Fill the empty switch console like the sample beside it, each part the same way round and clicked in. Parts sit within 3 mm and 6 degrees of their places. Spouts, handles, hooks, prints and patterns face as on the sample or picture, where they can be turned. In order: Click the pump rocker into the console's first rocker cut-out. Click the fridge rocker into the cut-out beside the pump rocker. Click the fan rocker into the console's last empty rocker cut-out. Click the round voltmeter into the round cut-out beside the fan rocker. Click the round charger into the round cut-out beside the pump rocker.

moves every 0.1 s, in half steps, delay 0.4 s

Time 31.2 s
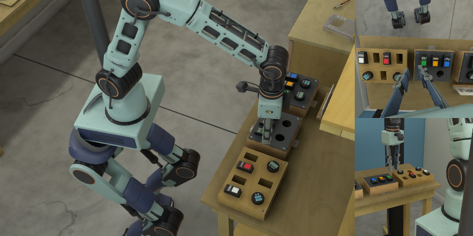C549 R541760452500600500514500599033e467648475

R501508475498478499500
R501504487
R501502496500498500500
hold
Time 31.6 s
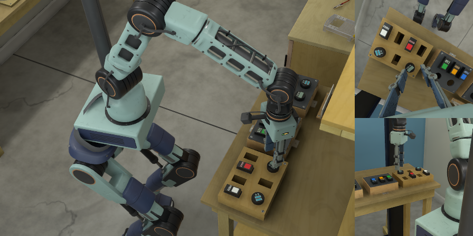C549 R543763437499600501471499596046e471652466

hold
R500506500
R502512501
R502522501
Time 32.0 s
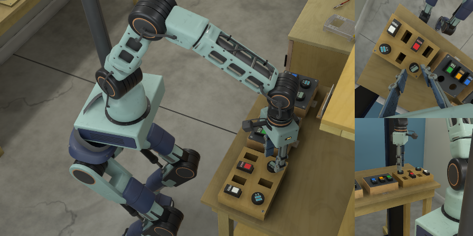C549 R543764434500600500465499594046e471653463

R500528500
R500524500
R500516500
R500508500
